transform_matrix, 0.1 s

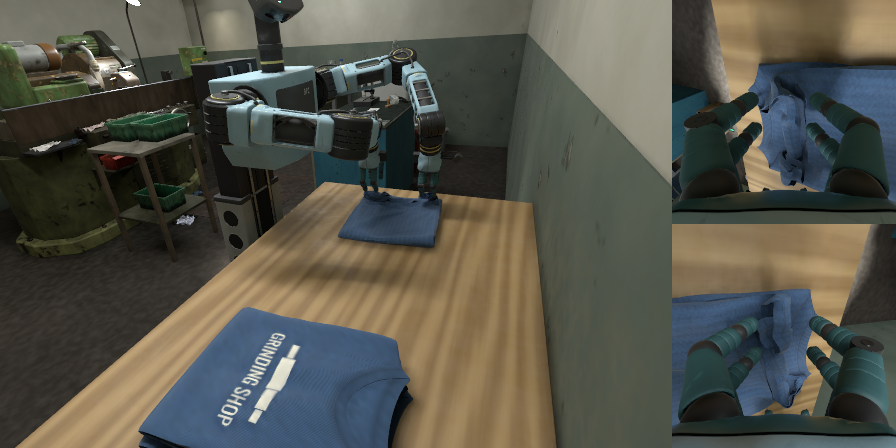R 261 196 86, -2 30 -95, -6 95 30, 50, tips 18 -33 131, 19 33 131, -19 34 131, -19 -33 131. L 444 213 85, -2 30 -95, 6 -95 -30, 50, tips 19 33 131, 19 -33 131, -19 -33 131, -19 33 131. Base. Camera 633 -865 536, -39 79 -47, 91 41 -6
right matrix: -0.998 -0.063 -0.019 0.261 -0.065 0.952 0.300 0.196 -0.001 0.301 -0.954 0.086; gripper: 0.050; thumb: 0.018 -0.033 0.131; index: 0.019 0.033 0.131; middle: -0.019 0.034 0.131; ring: -0.019 -0.033 0.131
left matrix: 0.998 0.064 -0.022 0.444 0.067 -0.952 0.299 0.213 -0.002 -0.300 -0.954 0.085; gripper: 0.050; thumb: 0.019 0.033 0.131; index: 0.019 -0.033 0.131; middle: -0.019 -0.033 0.131; ring: -0.019 0.033 0.131
base: 0.000 0.000 0.000

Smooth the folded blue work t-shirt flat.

right matrix: -0.998 -0.063 -0.019 0.264 -0.066 0.952 0.300 0.191 -0.001 0.300 -0.954 0.085; gripper: 0.041; thumb: 0.018 -0.028 0.131; index: 0.019 0.023 0.131; middle: -0.019 0.023 0.131; ring: -0.019 -0.023 0.131
left matrix: 0.998 0.064 -0.022 0.444 0.067 -0.952 0.299 0.212 -0.002 -0.300 -0.954 0.085; thumb: 0.018 0.033 0.131; index: 0.019 -0.033 0.132
